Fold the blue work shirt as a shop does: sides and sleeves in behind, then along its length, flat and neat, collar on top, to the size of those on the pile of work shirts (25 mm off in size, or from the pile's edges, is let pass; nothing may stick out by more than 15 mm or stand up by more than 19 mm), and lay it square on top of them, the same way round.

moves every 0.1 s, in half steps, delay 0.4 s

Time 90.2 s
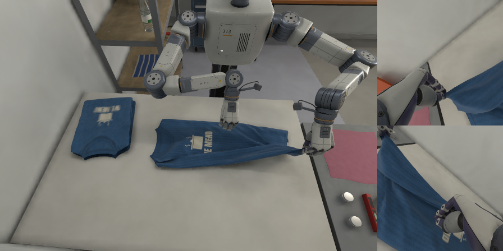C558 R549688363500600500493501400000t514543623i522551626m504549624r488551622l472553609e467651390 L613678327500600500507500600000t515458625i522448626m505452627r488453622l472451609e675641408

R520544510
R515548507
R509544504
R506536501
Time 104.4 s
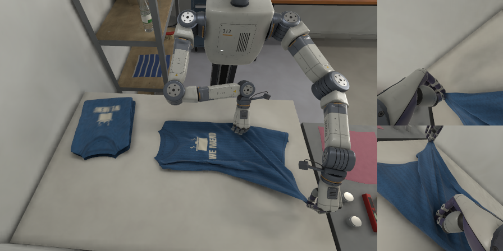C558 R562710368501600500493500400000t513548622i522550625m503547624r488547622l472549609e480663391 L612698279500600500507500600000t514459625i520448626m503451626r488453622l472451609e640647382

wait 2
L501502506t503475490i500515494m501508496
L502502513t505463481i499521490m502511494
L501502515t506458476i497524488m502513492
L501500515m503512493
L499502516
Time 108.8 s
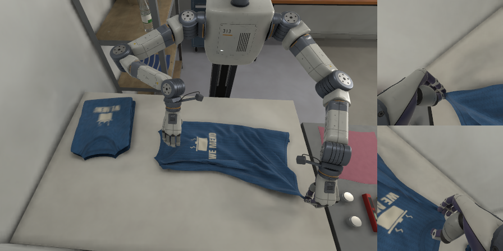C558 R482682344500600501493501400046t515516625i521577625m504578625r488578622l473580610e423640424 L612698284500600500507500600000t515458625i522448626m504452626r488453622l472451609e646648385

R456500487
R462500488
R469500492
R483500494
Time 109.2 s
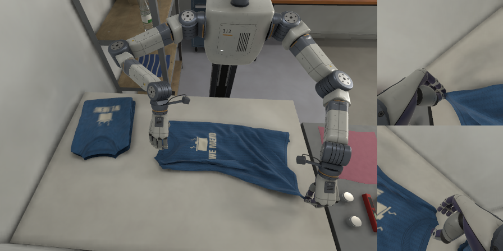C558 R470682341500600501493501400046t515516625i521577625m504578625r488578622l473580610e420639430 L612698284500600500507500600000t515458625i522448626m504452626r488453622l472451609e646648385

hold
hold
R500500500
R500500498t500504500i500496500m500496500r500496500l500497500
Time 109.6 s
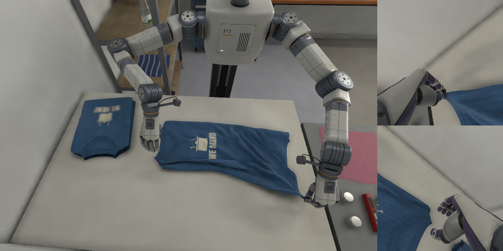C558 R462683339500600501493500400046t515516625i521577625m504578625r488578622l473580610e418638433 L612698284500600500507500600000t515458625i522448626m504452626r488453622l472451609e646648385

R500504490t500509499m500498500l500496500
R504508480t500503500m500497500l500498500
R506514469t500509498i500496499m500497499l500499500
R506522458t500498500i500500501m500499500
R510530453i500501500e519508465
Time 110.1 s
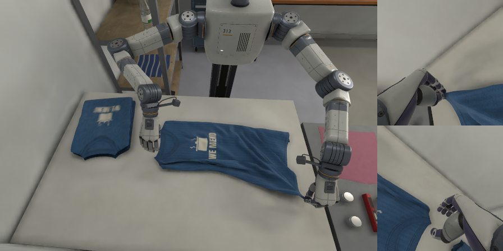C558 R462683338500600500493500400042t515518625i521575625m504576625r488576622l472578610e418638433 L612698284500600500507500600000t515458625i522448626m504452626r488453622l472451609e646648385

R510534453
R509540455
R508548461
R506548469498500500500
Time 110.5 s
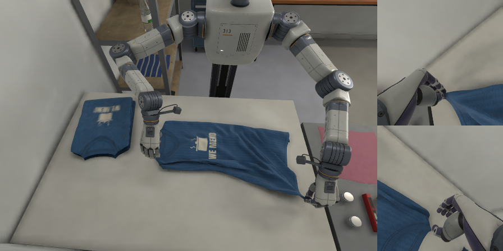C558 R463686331500600501493501400035t515523624i521573626m504573625r488575622l472577610e421640427 L612698284500600500507500600000t515458625i522448626m504452626r488453622l472451609e646648385

R505548476
R504548482
R503542486
R502536492
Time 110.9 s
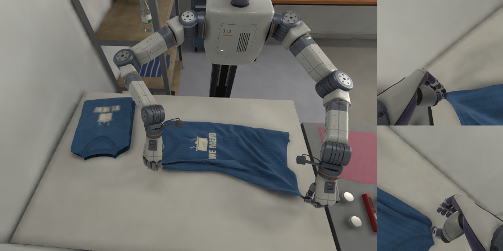C558 R465697321500600501493501400038t515520624i521574625m504574625r488575622l472577610e428645419 L612698284500600500507500600000t515458625i522448626m504452626r488453622l472451609e646648385

R503524496
R502514500
R500504500
hold
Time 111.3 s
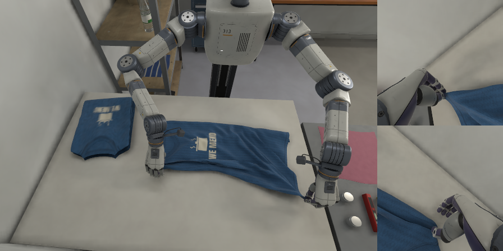C558 R466705318500600500493500400038t515520624i521574625m504574625r488575622l472577610e430648417 L612698284500600500507500600000t515458625i522448626m504452626r488453622l472451609e646648385

hold
hold
R500502500
R500504500
R500506500
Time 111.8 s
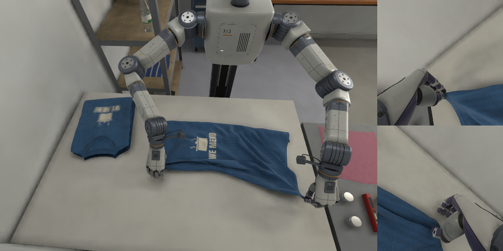C558 R466708318500600500493500400038t515520624i521574625m504574625r488575622l472577610e431650416 L612698284500600500507500600000t515458625i522448626m504452626r488453622l472451609e646648385

R500508500
R500508500
R500508500
R500506500
R500506500
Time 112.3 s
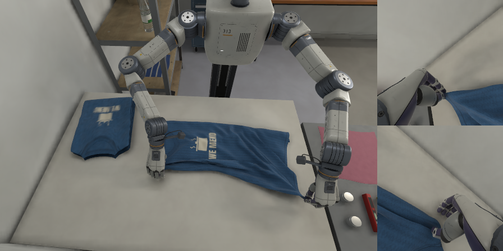C558 R466709318500600500493500400038t515520624i521574625m504574625r488575622l472577610e431650416 L612698284500600500507500600000t515458625i522448626m504452626r488453622l472451609e646648385

R500508500
R500508500
R500510500
hold
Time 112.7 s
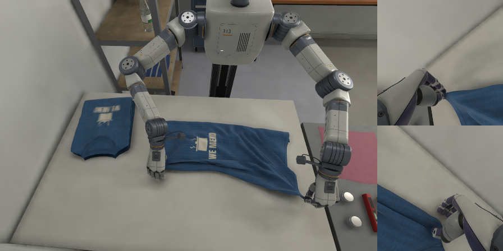C558 R466710318500600500493500400038t515520624i521574625m504574625r488575622l472577610e431651416 L612698284500600500507500600000t515458625i522448626m504452626r488453622l472451609e646648385

hold
Rt500504500i500496500m500495500r500494500l500497500
hold
Rt500504500i500496500m500495500r500494500l500497500
Rt500504500i500496500m500495500r500494500l500496500
Ri500496500m500495500r500494500l500496500
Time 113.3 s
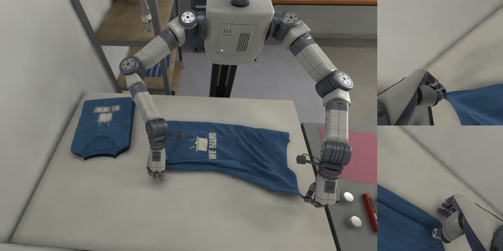C558 R466710318500600500493500400039t515520624i521574625m504574625r488575622l472577610e431651416 L612698284500600500507500600000t515458625i522448626m504452626r488453622l472451609e646648385

R498508500t501504500i500496500m500495500r500494500l500495500
Rt501500500i500496500m500495500r500494500l500495500
Ri500496500m500495500r500494500l500494500
Rt500499500i500496500m500495500r500494500l500494500
